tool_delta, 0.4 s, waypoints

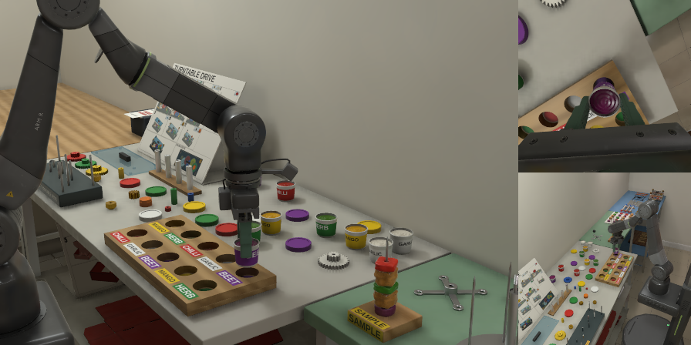R -39 544 1230, 0 100 0, 11 0 -99, 47. Base. Camera 629, -1 31 95, 100 2 0

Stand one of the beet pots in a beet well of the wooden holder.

R500498526500500500497 B500500500
